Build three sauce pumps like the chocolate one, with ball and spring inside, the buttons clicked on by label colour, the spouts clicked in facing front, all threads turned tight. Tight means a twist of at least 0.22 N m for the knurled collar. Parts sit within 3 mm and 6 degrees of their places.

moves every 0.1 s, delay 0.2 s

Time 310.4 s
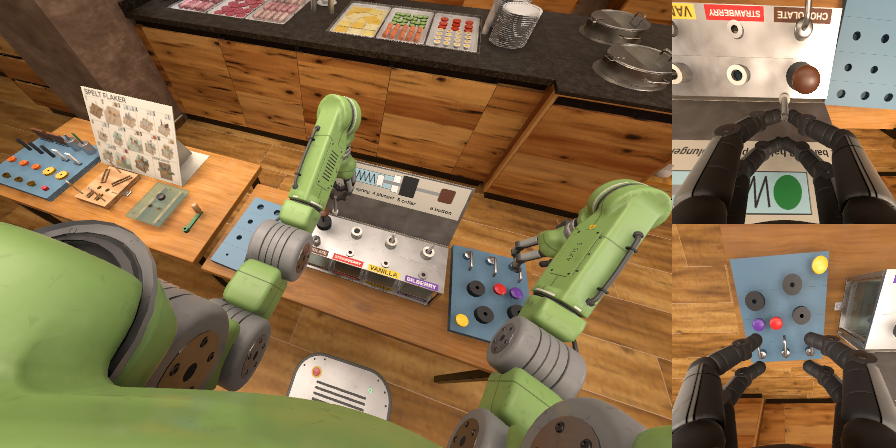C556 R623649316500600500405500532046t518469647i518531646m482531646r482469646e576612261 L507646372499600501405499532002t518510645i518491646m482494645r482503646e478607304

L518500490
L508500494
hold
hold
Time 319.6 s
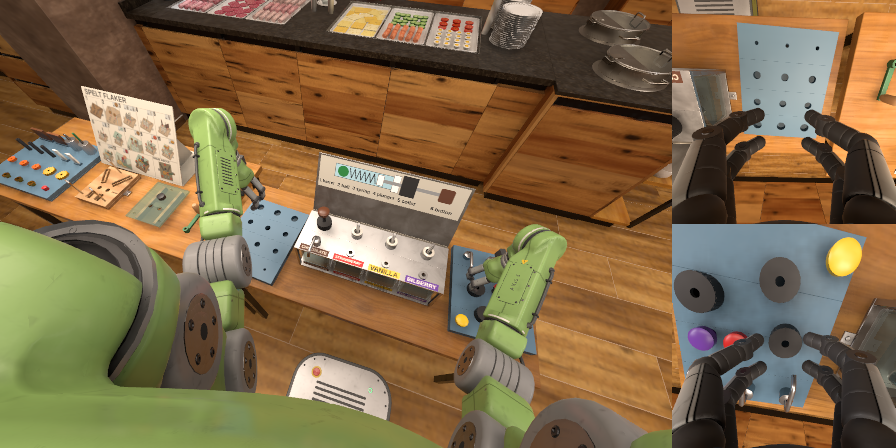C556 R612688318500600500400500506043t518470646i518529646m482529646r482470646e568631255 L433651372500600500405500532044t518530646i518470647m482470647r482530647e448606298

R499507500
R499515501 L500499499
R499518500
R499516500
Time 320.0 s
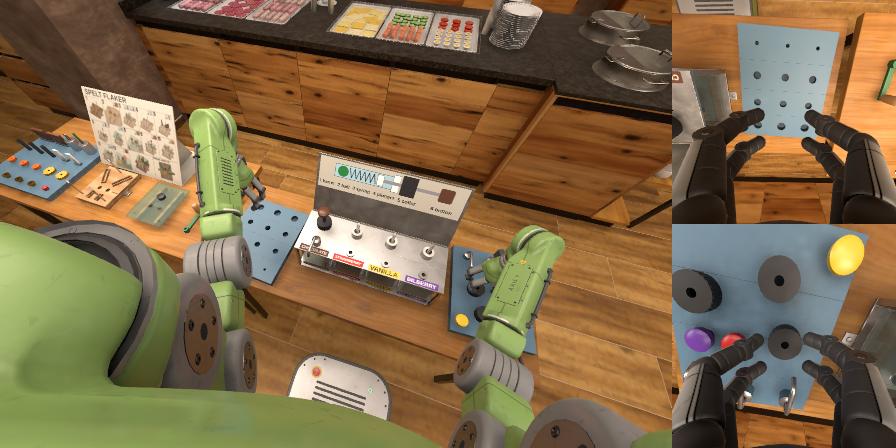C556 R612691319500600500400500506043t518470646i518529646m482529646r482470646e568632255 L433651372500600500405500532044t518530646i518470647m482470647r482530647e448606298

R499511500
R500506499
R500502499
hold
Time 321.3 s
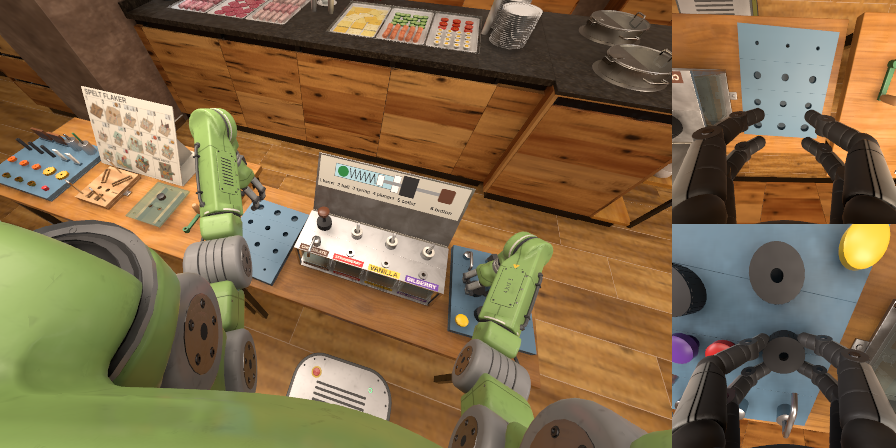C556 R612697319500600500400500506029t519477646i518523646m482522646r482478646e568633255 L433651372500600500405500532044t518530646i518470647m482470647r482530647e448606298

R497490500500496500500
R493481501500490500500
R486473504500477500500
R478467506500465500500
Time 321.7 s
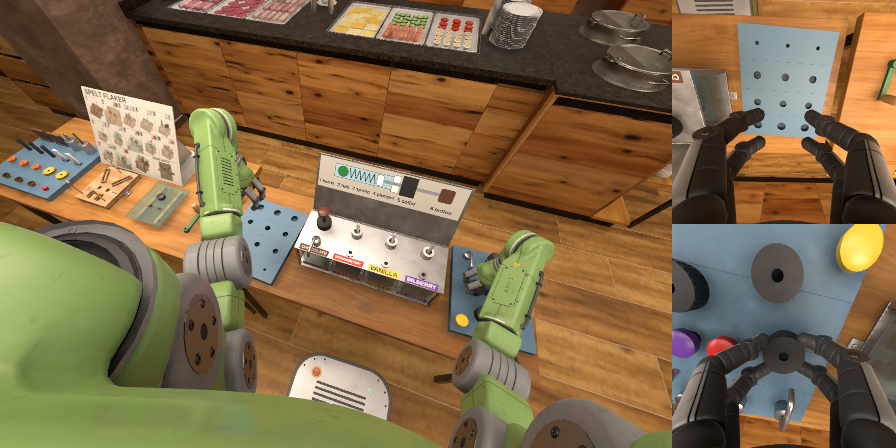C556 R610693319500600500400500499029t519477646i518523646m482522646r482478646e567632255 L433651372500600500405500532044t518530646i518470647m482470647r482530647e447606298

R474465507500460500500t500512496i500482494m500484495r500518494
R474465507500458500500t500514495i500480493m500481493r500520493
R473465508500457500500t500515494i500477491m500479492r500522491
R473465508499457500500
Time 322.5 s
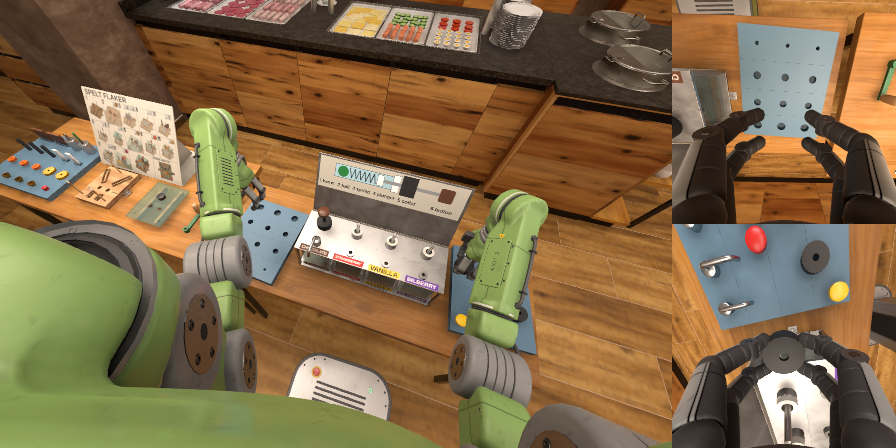C556 R588663327501600500469500405028t519478645i518523646m482522646r482478645e561619257 L433651372500600500405500532044t518530646i518470647m482470647r482530647e448606298

R470472508500458500500
R468478509500457500500
R465486510500457500500
R462492512500457500500e490493509
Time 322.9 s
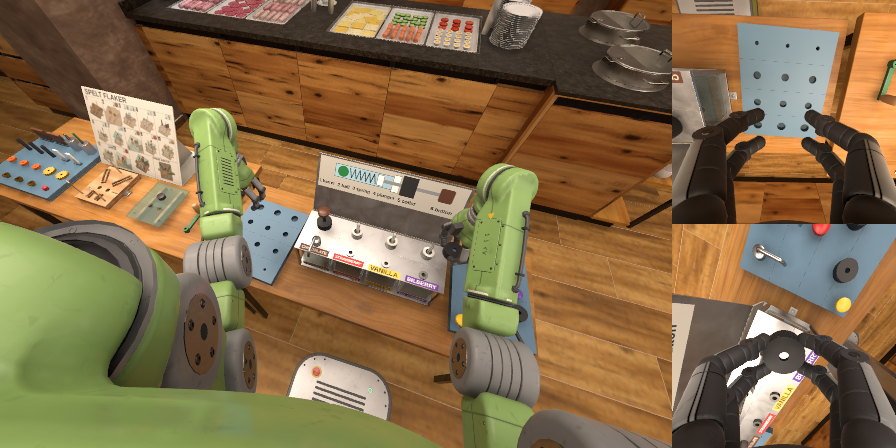C556 R575650331501600500533500405028t519478645i518523646m482522646r482478645e557609258 L433651372500600500405500532044t518530646i518470647m482470647r482530647e448606298

R460496512500458501500e490499511
R458499512500458501500
R458501513500457500500
R458502513500457500500
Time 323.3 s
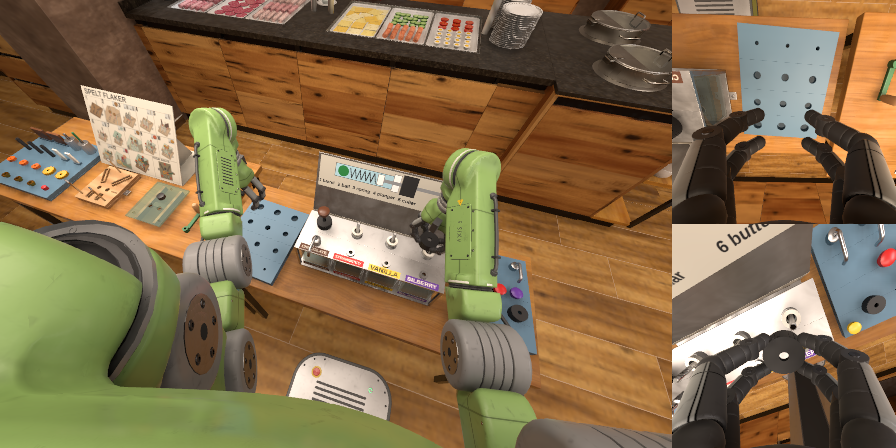C556 R557648337500600500583500444028t519478645i518523646m482522646r482478645e552606262 L433651372500600500405500532044t518530646i518470647m482470647r482530647e448605298

R458502512500458501500
R458502512501458501500
R459502512501458501500
R460502512501459501500
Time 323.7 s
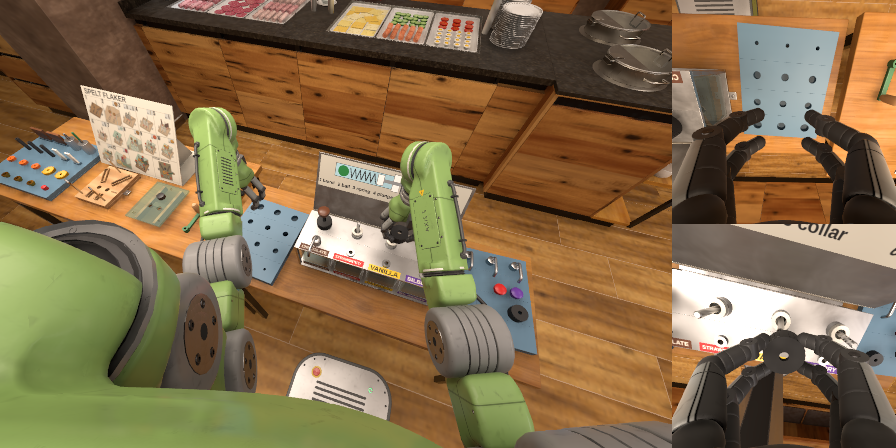C556 R539649343501600500600499506028t519478645i518523646m482522646r482478645e546603268 L433651372500600500405500532044t518530646i518470647m482470647r482530647e448606298

R467501510501465501500
R475501507500474501500
R485500504500484501500
R494500501501492501500t499512496i501480493m501482494r501518494
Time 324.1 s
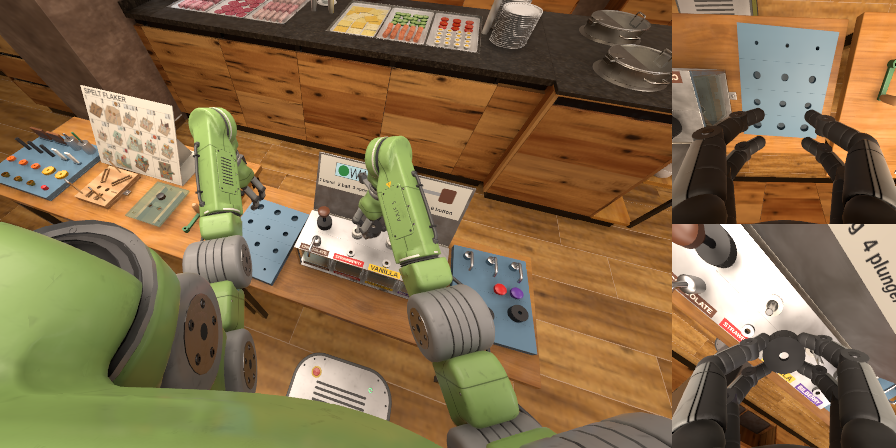C556 R524650347500600499583500556028t519478645i518523646m482522646r482478645e541600273 L433651371500600500405500532044t518530646i518470647m482470647r482530647e448606297

R498500499501497500500t499510497i501483494m501485495r501516495
Rt499509498i501484495m501486496r501514496
Ri501484494m501486495r501515495
Rt500510497i501484495m501486496
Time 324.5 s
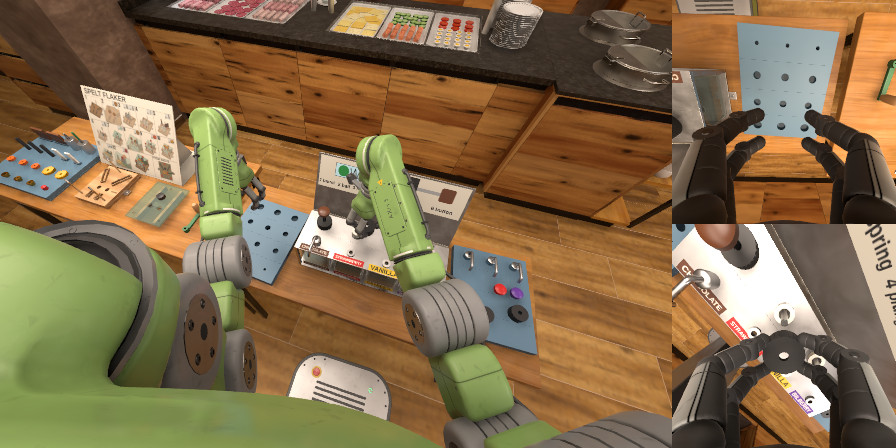C556 R521650348501600500578500562029t518477646i518522646m482522646r482478646e540599274 L433651371500600500405500532044t518530646i518470647m482470647r482530647e448605297

hold
hold
R502499499
hold
hold
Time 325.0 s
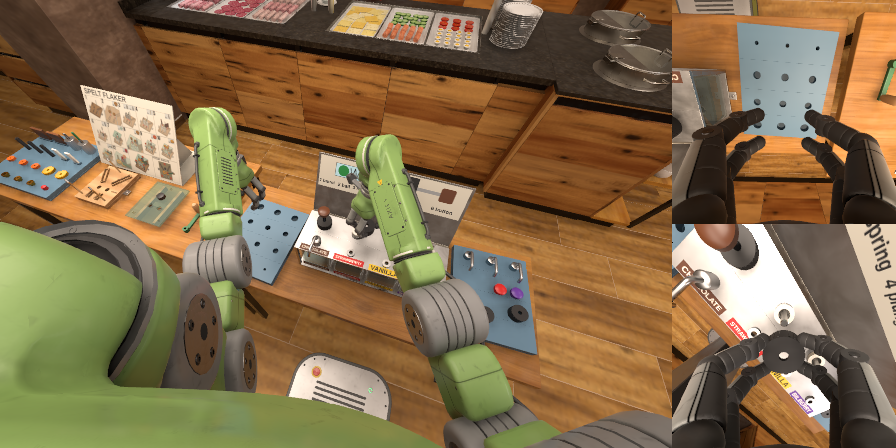C556 R522650348500600500579500562029t519477646i518523646m482522646r482478646e540599274 L433651371500600500405500532044t518530646i518470647m482470647r482530647e448605297

R501499498
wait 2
R495500506
R490502512
R490505513t499511496i501483494m501485495r501516495
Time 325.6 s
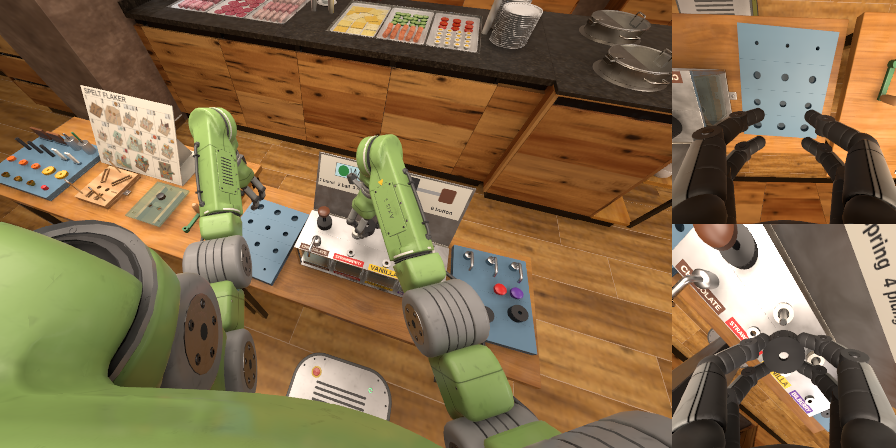C556 R522650349500600500579500562029t519477646i518523646m482522646r482478646e539599275 L433651372500600500405500532044t518530646i518470647m482470647r482530647e448606298

R492509510t499513496i501481493m501482494r501519494
R495511505t500515494i501478491m501480492r501521492
R499510500i501477491m501479492r501522492
R501508498t500510497i501484495m501486496r501515496
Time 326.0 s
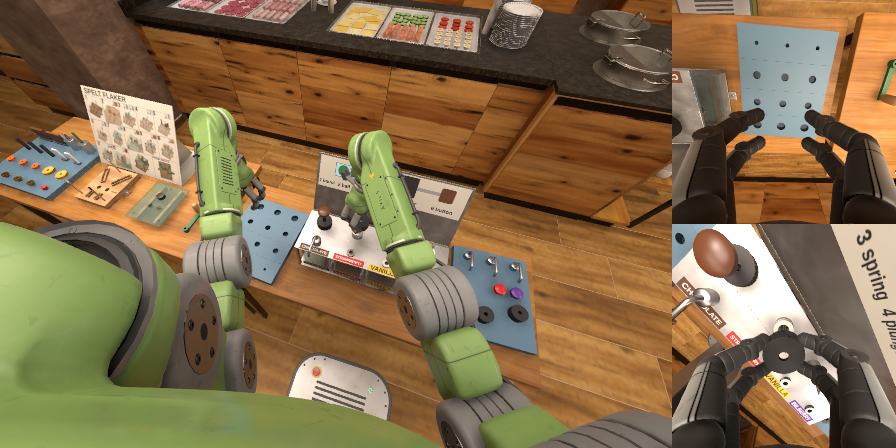C556 R517654354501600500579500562029t518478646i518522646m482522646r482478646e537600280 L433651371500600500405500532044t518530646i518470647m482470647r482530647e448605297

R501507498i501484495m501486496r501515495
R501505499i501484495m501486496r501515495
R501504499i501484495m501486496r501515495
R500503499
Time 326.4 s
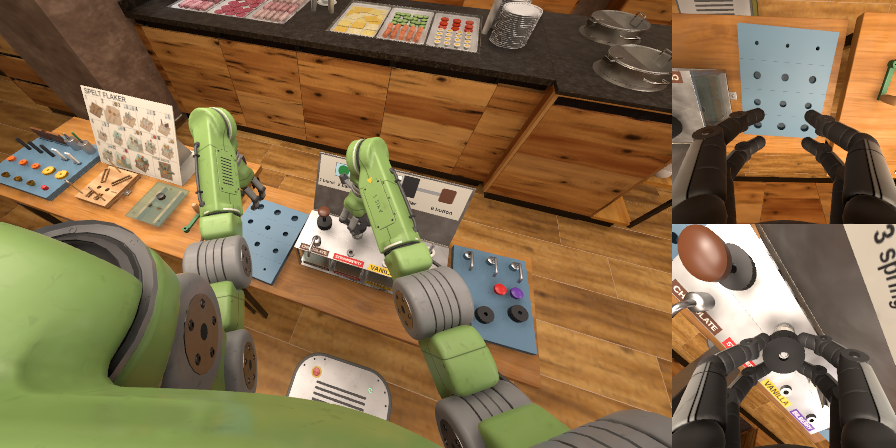C556 R517657354500600500579500562029t519477646i518522646m482522646r482478646e537602280 L433650371500600500405500532044t518530646i518470647m482470647r482530647e448606298

hold
hold
hold
R501505499
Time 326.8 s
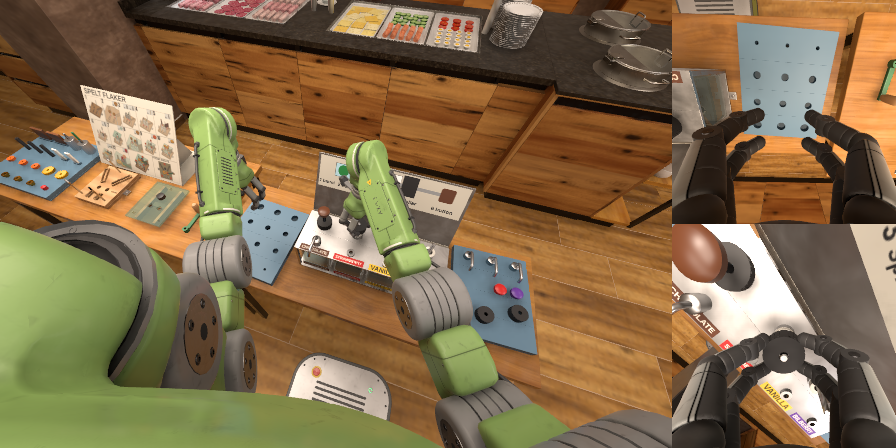C556 R517659354500600500579500562029t519477646i518523646m482522646r482478646e537602279 L433651371500600500405500532044t518530646i518470647m482470647r482530647e448605297

R500511500500499501500i501484495m501486495r501515495
R500511500500493501500
R500509499500487500500
R500508498500484500500
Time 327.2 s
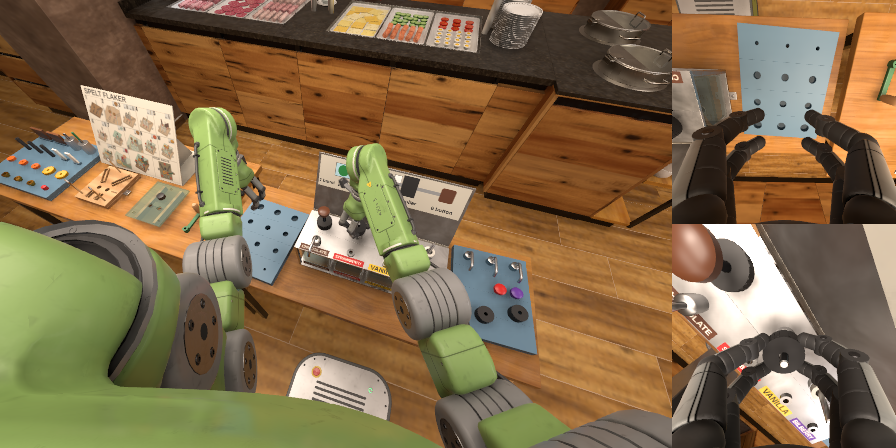C556 R517662355500600500576500565029t519477646i518523646m482522646r482477646e537603280 L433651371500600500405500532044t518530646i518470647m482470647r482530647e448606297

R501508499501485500500
R501507499501490500500
R501504498
R500501498500499500500i501484495m501486496r501515495
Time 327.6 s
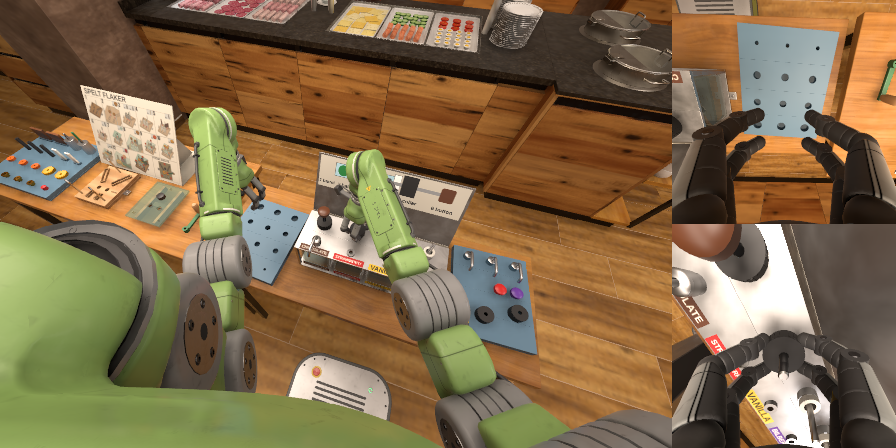C556 R517666355500600500561500579029t519477646i518523646m482522646r482477646e537604280 L433651371500600500405500532044t518530646i518470647m482470647r482530647e448606297

Ri501484494m501486495r501515495
Rt499512496i501481493m501483494r501518494
Rt499513495i501479492m501481493r501520493
R500501498500503500500t499515495i501477491m501478492r501522492
R500501498500517500500i501477491m501478492r501522492e500499502
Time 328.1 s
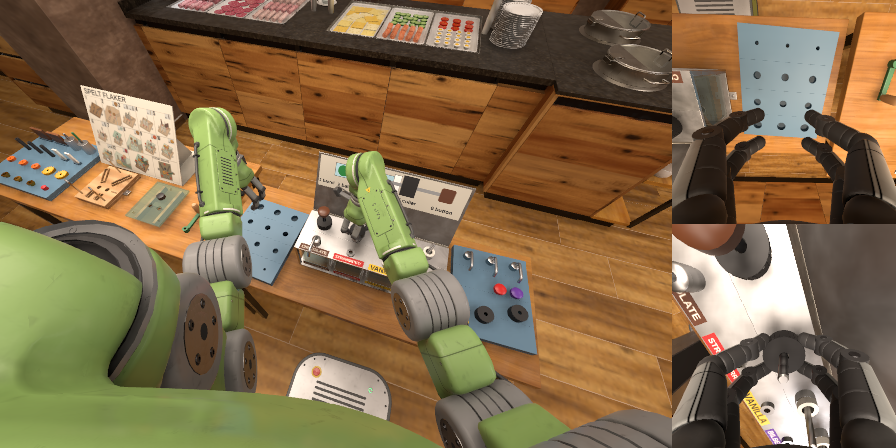C556 R517666355500600500560500580029t518478646i518523646m482522646r482478646e537604280 L433651371500600500405500532044t518530646i518470647m482470647r482530647e448606297

R500500499500534500500i501477491m501478492r501522492
R500501499500546501500i501477491m501478492r501521492
R500501499500553501500i501477491m501478492r501521492
R500500499500556500500i501477491m501478492r501521492
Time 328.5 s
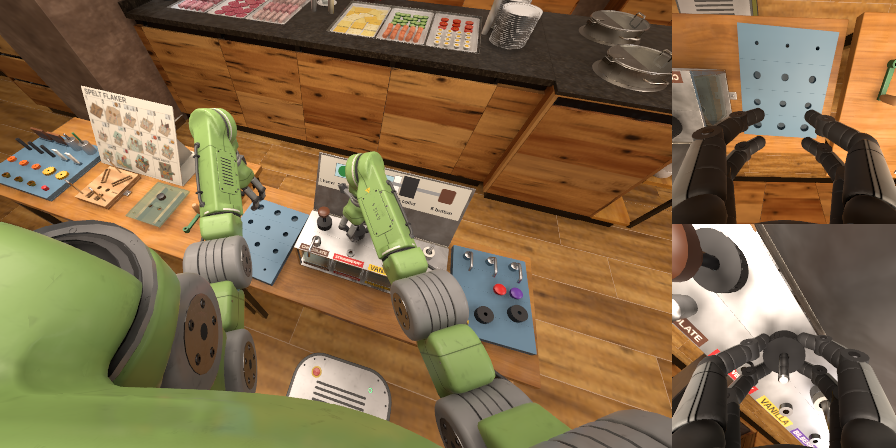C556 R517667355500600500589500546028t518478646i518522646m482522646r482478646e537606280 L433651372500600500405500532044t518530646i518470647m482470647r482530647e448606298

R500500498500556500500
R501501498500556500500
R501501499500556500500
R501500498500556500500
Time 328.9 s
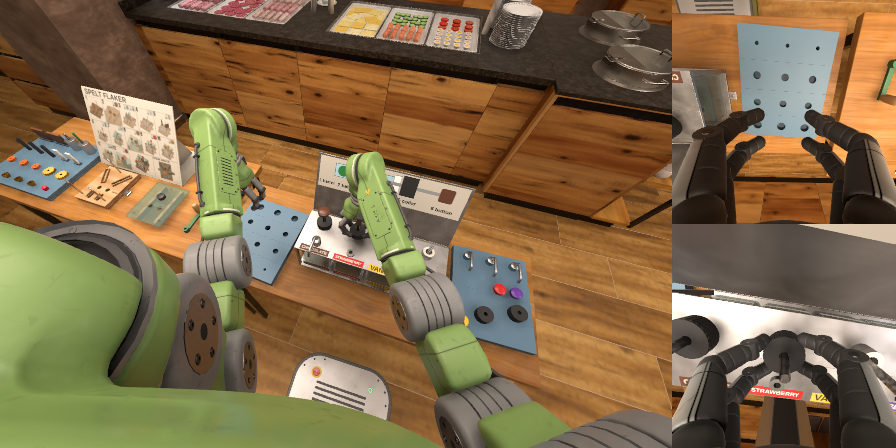C556 R517667355500600500594500465028t518478646i518522646m482522646r482478646e537610280 L433651372500600500405500532044t518530646i518470647m482470647r482530647e448606297

R501500498500556500500
R500501499500555500500
R500500498500555500500
R501500498500556500500
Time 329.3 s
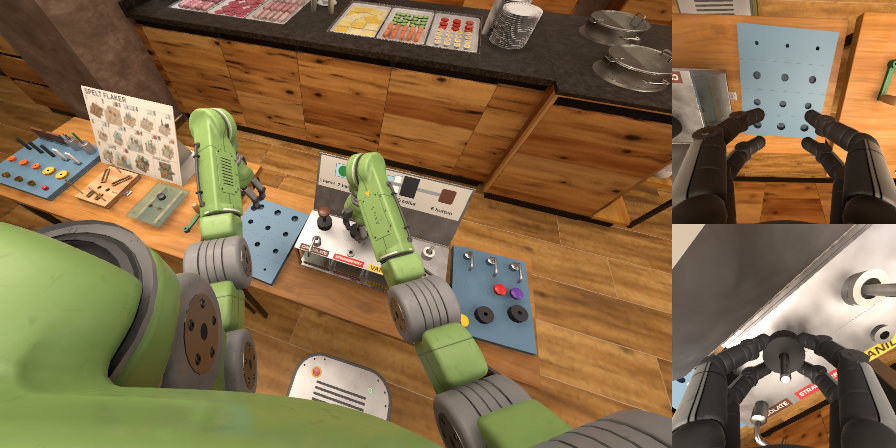C556 R517667355500600500536500407028t518478646i518522646m482522646r482478646e537613280 L433651371500600500405500532044t518530646i518470647m482470647r482530647e448606297

R501501499500555500500
R501500498500555500500
R501500498500556500500
R501501498500556500500t500515494i501478491m501479492r501522491
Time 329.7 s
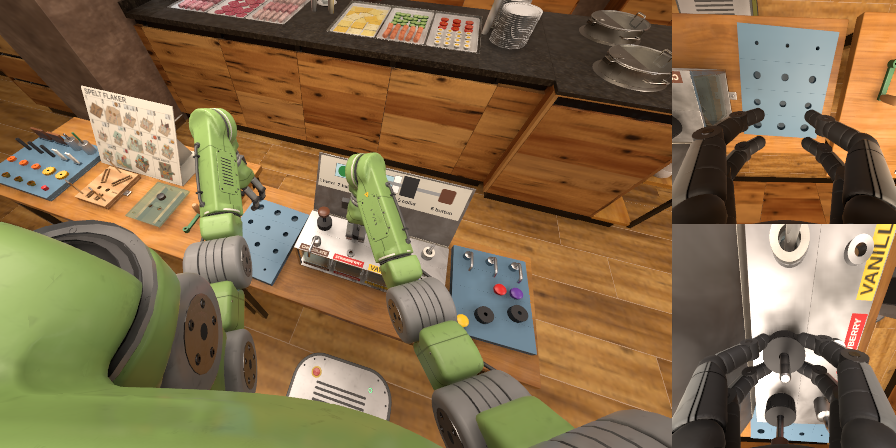C556 R517667355500600500455500411028t518478646i518522646m482521646r482478646e537616281 L433651371500600500405500532044t518530646i518470647m482470647r482530647e448606297

R501500498500555500500
R501500498500555501500
R501500498500555501500
R500500498500555500500
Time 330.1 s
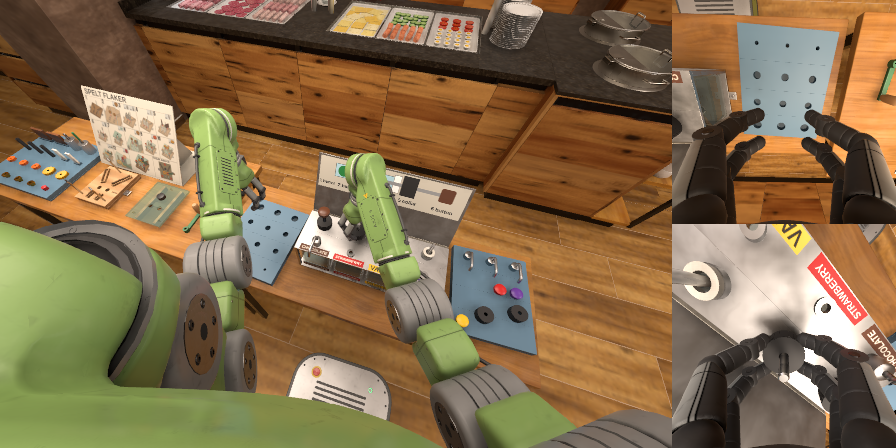C556 R517667355500600501403500474028t519478646i518522646m482522646r482478646e537619281 L433651371500600500405500532044t518530646i518470647m482470647r482530647e448606297

R500500498500555500500
R500500498500555501500
R500500498500555501500
R500500498500555500500
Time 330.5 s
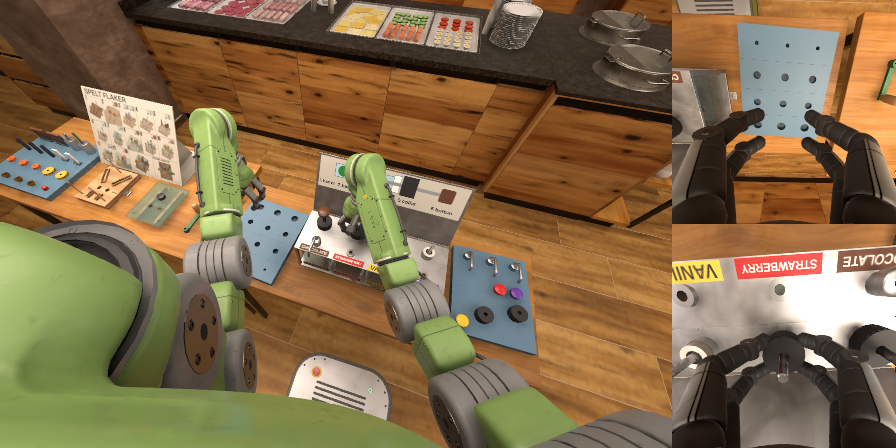C556 R517667355500600501416500555028t519478646i518522646m482522646r482478646e537621281 L433651371500600500405500532044t518530646i518470647m482470647r482530647e448606297

R500500498500556500500
R500500498500555501500
R500500498500554501500
R500500498500552500500
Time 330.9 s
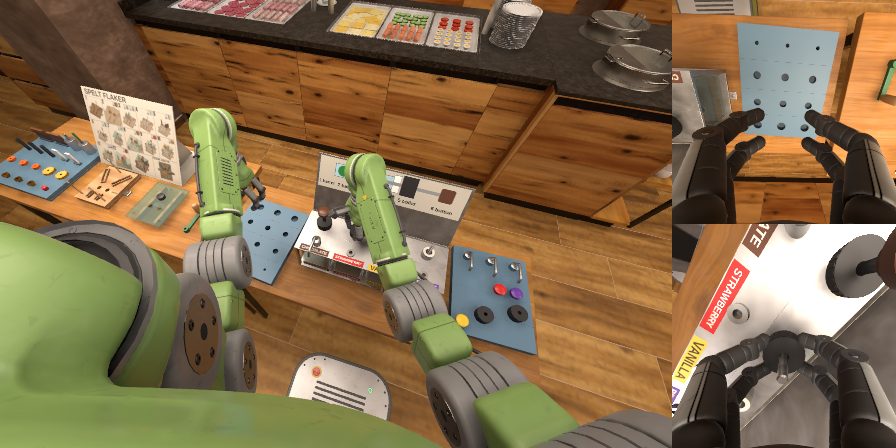C556 R517667355500600500485500599028t519478646i518522646m482522646r482478646e536623282 L433651371500600500405500532044t518530646i518470647m482470647r482530647e448606297

R500500498500546500500
R500500498500532501500
R500500498500518501500
R500500498500508500500
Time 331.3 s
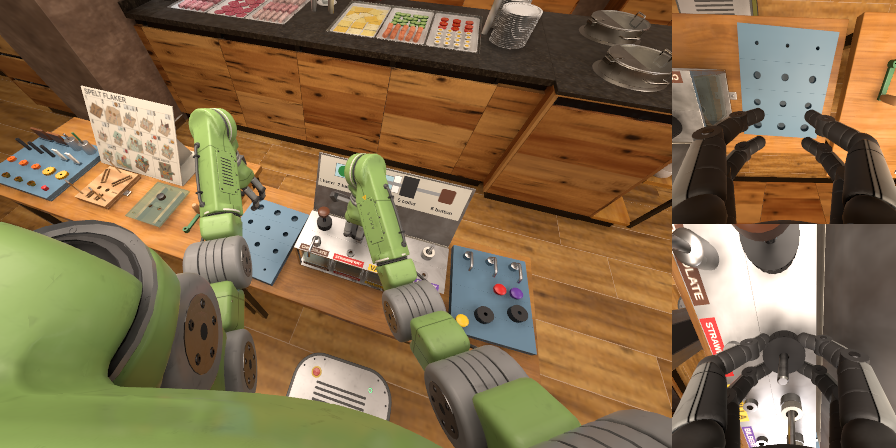C556 R517667355500600500549500587028t519478646i518522646m482522646r482478646e536624282 L433651371500600500405500532044t518530646i518470647m482470647r482530647e448606297

Ri501477491m501478492r501521492
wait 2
Rt500507498i501488497m501489497r501511497
Rt500501500i500499500m500499500r500501500
Rt500499500i500501500m500501500r500499500
Rt500498500i500501500m500501500r500499500
Rt500498500i500501500m500501500r500498500
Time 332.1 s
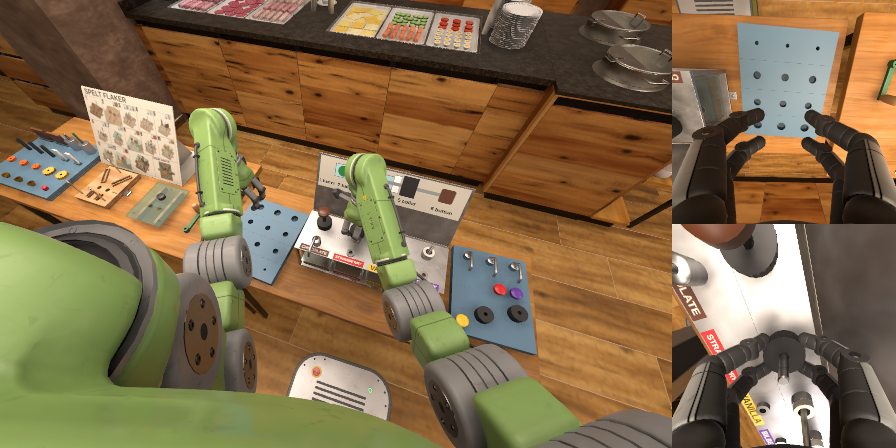C556 R517667355500600500555500583032t519477646i518525646m482524646r482477646e536624282 L433651371500600500405500532044t518530646i518470647m482470647r482530647e448606297

R501500499500496500500t500497500i500501500m500501500r500498500
R501500499500482500500t500498500i500501500m500501500r500498500
R501499499500466500500t500499500
R500499499500454500500
R500499499500447500500
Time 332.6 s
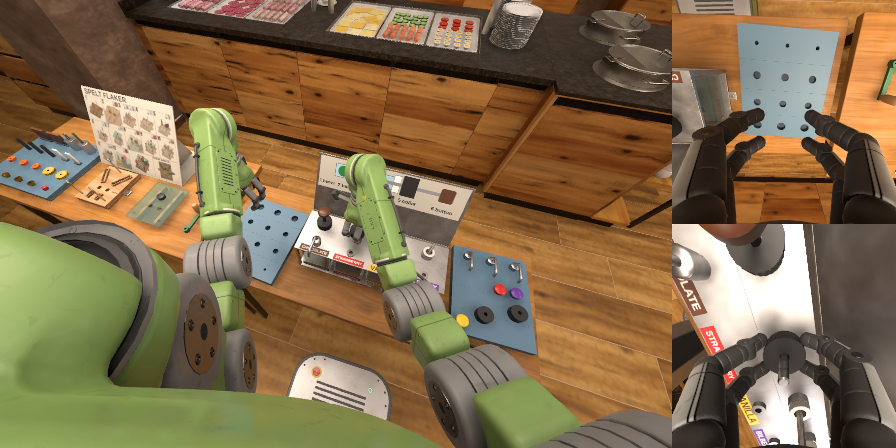C556 R517668355500600500538500592036t519474646i518526646m482525646r482475646e536624282 L433651371500600500405500532044t518530646i518470647m482470647r482530647e448606297

R501498499500445500500
R501498498500445500500
R501500498500445500500
R501499499500445500500
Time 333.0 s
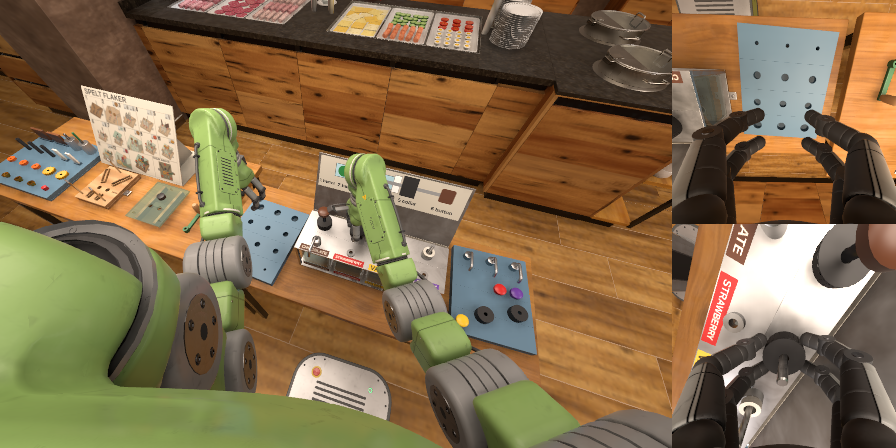C556 R517667355500600500461500592036t519474646i518526646m482526646r482474646e537623282 L433651371500600500405500532044t518530646i518470647m482470647r482530647e448606297

R501499499500445500500
R500499499500445500500m500501500
R500499499500445500500i500501500r500499500
R501499498500445500500t500499500
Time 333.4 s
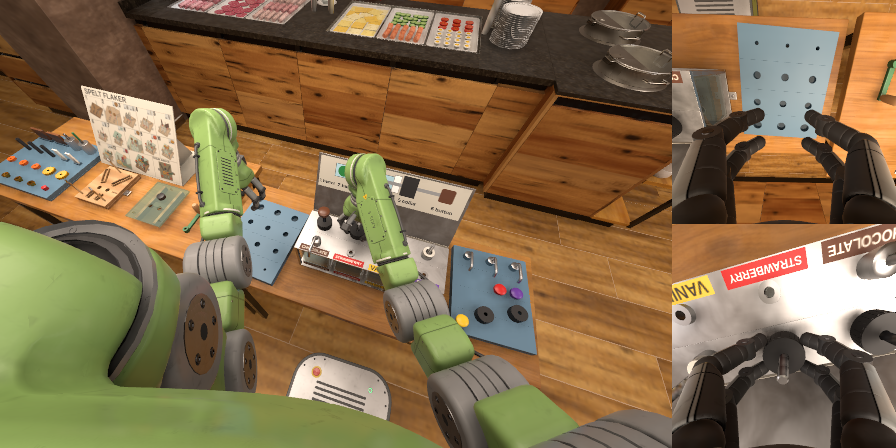C556 R517667355500600500406500533036t519474646i518526646m482526646r482474646e537621282 L433651371500600500405500532044t518530646i518470647m482470647r482530647e448606297

R501499498500445500500m500501500
R501499499500445500500i500501500m500501500r500499500
R500500499500445500500
R501499499500445500500t500499500m500501500
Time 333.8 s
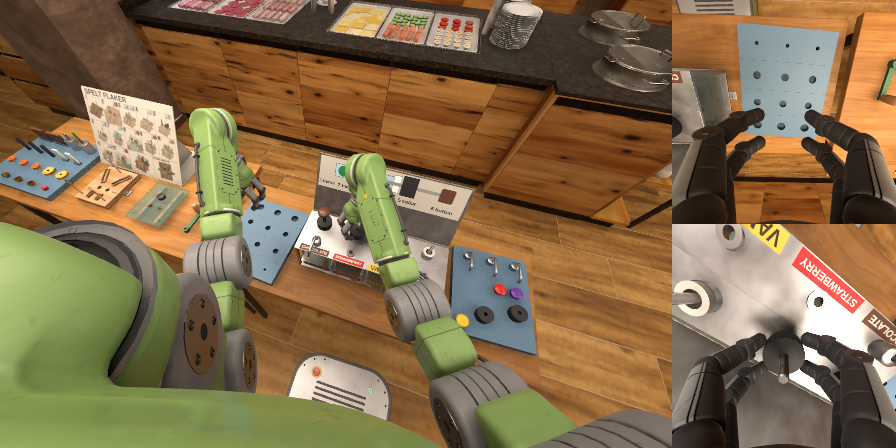C556 R517667355500600500413500452038t519473646i518527646m482527646r482473646e537619281 L433651371500600500405500532044t518530646i518470647m482470647r482530647e448606297

R501499498500445500500
R501499498500445500500
R500499498500445500500
R500499499501445500500
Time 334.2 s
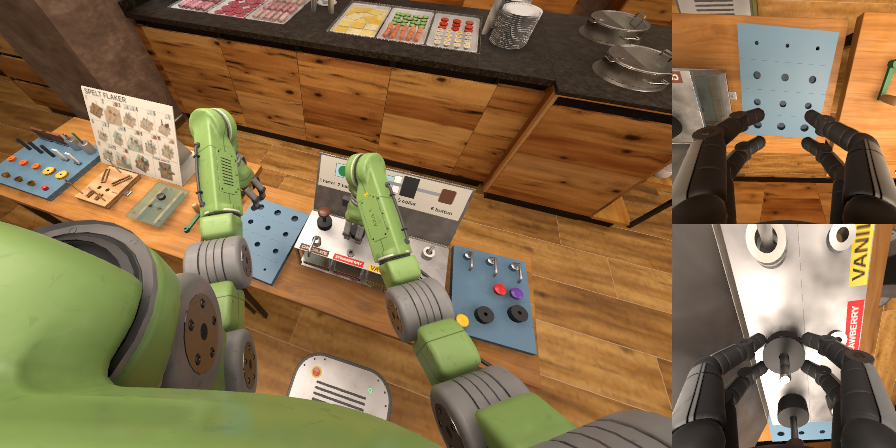C556 R517668355500600500478500403039t519472646i518527646m482528646r482473646e537616281 L433651371500600500405500532044t518530646i518470647m482470647r482530647e448606297

R501500499500445500500
R501499499500445500500
R501499499500445501500
R501499498500445500500
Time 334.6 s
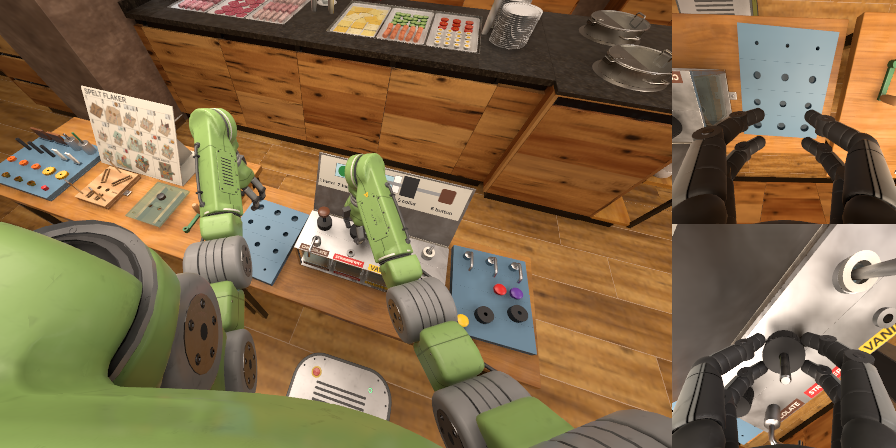C556 R517668355500600500558500418039t519472646i518528646m482528646r482472646e537614281 L433651371500600500405500532044t518530646i518470647m482470647r482530647e448606297

R501499498500445500500
R501499499500445500500
R501499499500445500500
R500499499501445501500
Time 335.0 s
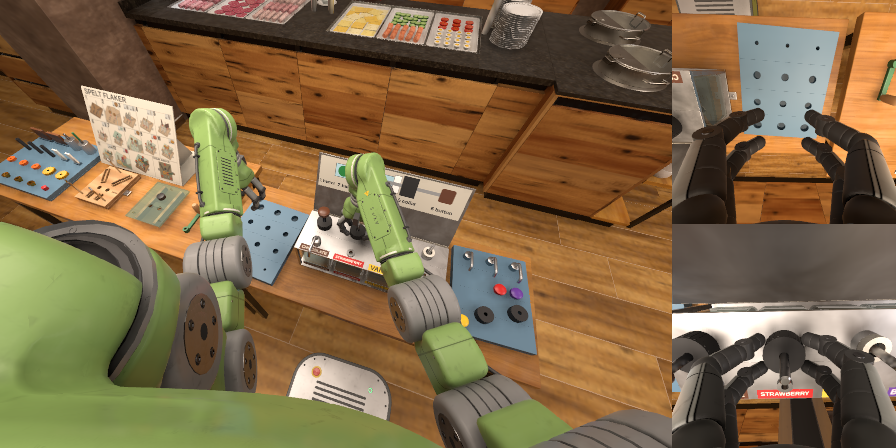C556 R517668355500600500599500488039t519472646i518528646m482528646r482472646e537610280 L433651371500600500405500532044t518530646i518470647m482470647r482530647e448606297

R500499498500448501500
R501500498500454500500
R501500499500468500500
R501499499500482500500
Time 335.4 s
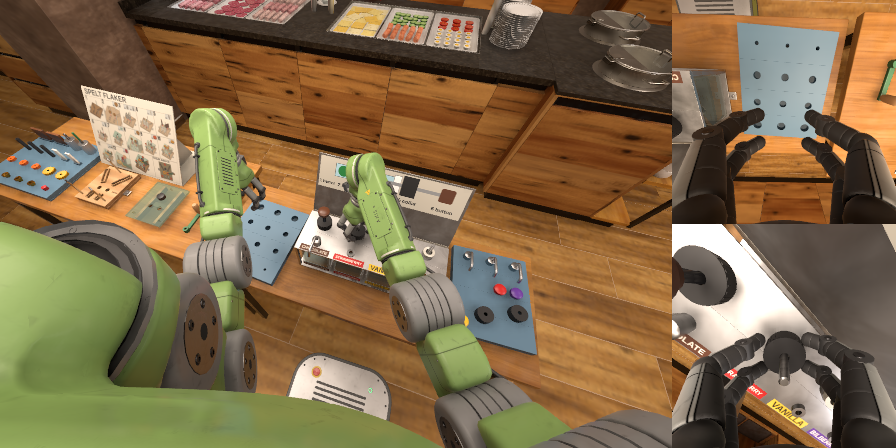C556 R517667355500600500578500563039t519472646i518528646m482528646r482472646e537608280 L433651371500600500405500532044t518530646i518470647m482470647r482530647e448606297

R501498499500492500500
hold
hold
Rt500502500i500498500m500498500r500502500
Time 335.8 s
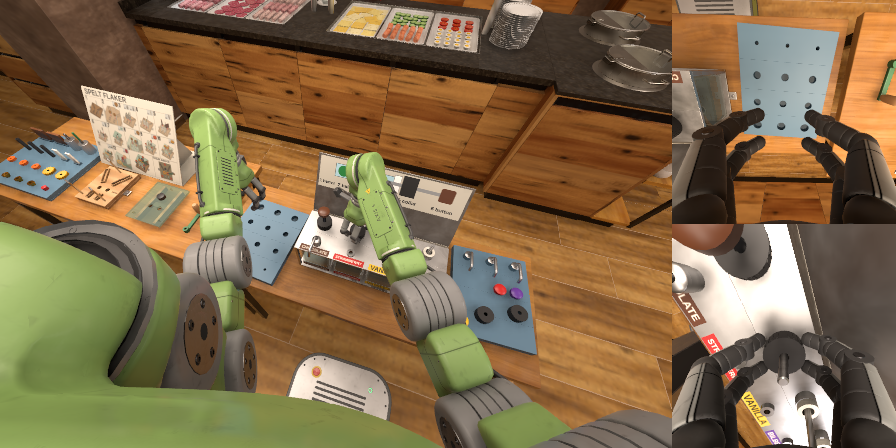C556 R517668355500600500559500581039t519472646i518528646m482528646r482472646e537607280 L433651371500600500405500532044t518530646i518470647m482470647r482530647e448606297

Rt500507500i500492500m500492500r500508500
Rt500501500i500498500m500498500r500502500
Rt500506499i500490498m500490498r500510498
Rt500511496i500482494m500482494r500517494
Rt500516495i500476491m500476491r500524491
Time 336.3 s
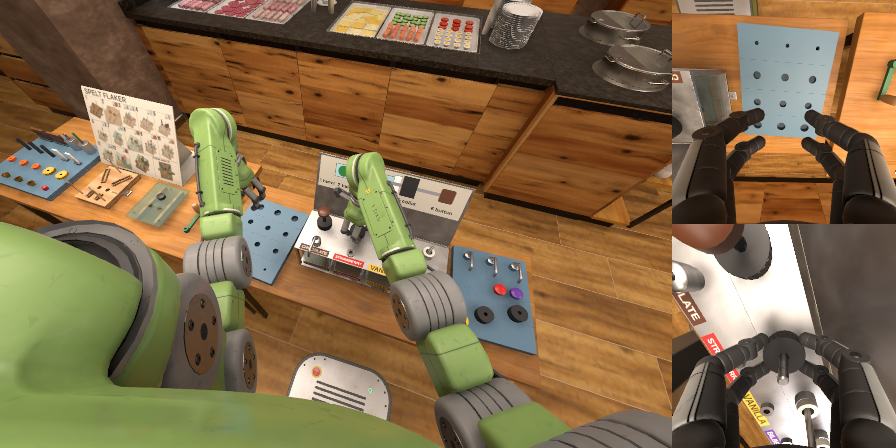C556 R517667355500600500560500580033t519475646i518524647m482525647r482476646e537607280 L433651371500600500405500532044t518530646i518470647m482470647r482530647e448606297

R500499498501503500500t500515495m500477491
R500499498501518500500
R500499498500535500500
R500499499500546500500r500521492
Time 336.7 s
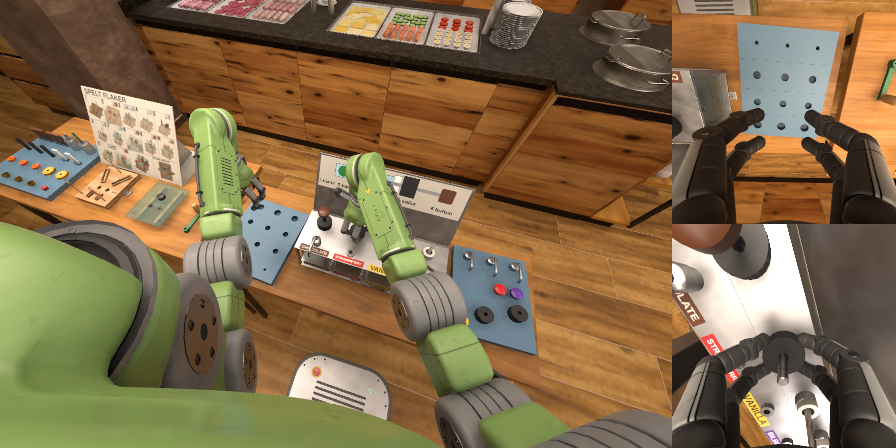C556 R517668355500600500564500577028t519478646i518522646m482522646r482478646e537608279 L433651371500600500405500532044t518530646i518470647m482470647r482530647e448606297

R500499499500552500500
R500499498500554500500
R500499498500556500500
R500499499501556500500
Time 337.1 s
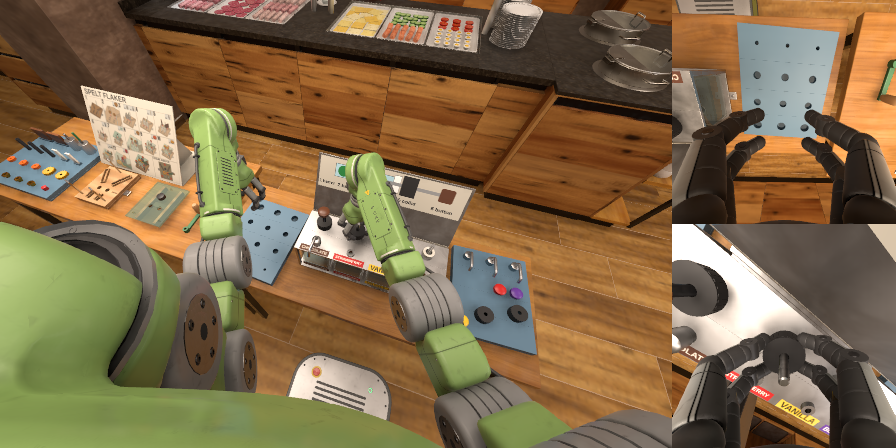C556 R517668355500600500599500516028t519478646i518522646m482522646r482478646e537611280 L433651371500600500405500532044t518530646i518470647m482470647r482530647e448606297

R501499498501555500500
R501499498500555500500
R500500499500555500500
R500500499500555500500
